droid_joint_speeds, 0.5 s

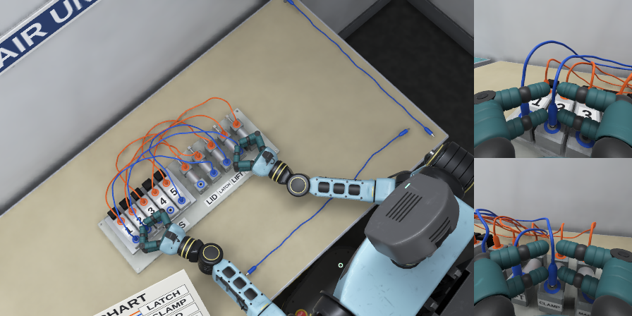R joints 2 4 -32 82 76 28 20, 577 -67 90, 100 9 1, 9 -100 2, 6, tips 19 -12 109, 19 11 109, -19 13 109, -19 -13 109. L joints 4 4 -6 78 76 20 21, 628 279 87, 97 23 -3, 23 -97 0, 6, tips 19 12 109, 19 -11 108, -19 -13 108, -19 12 108. Torso joints 808. Base. Camera 130 343 1703, 24 -22 -94, -76 -64 -4

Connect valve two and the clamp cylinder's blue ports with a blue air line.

[-0.12, -0.27, 0.31, 0.22, 1.17, -0.28, -1.45, 0.87, 0.000, 0.000, 0.000, 0.000, 0.000, 0.000, 0.000, 0.002, 0.000, 0.000, 0.000, 0.000, 0.02, -0.26, 0.28, 0.17, 1.52, -0.18, -1.80, 0.87, 0.000, 0.000, 0.000, 0.000, 0.000, 0.000, 0.000, 0.000, 0.000, 0.000, 0.003, 0.000, 0.001, 0.000, 0.000, 0.000]
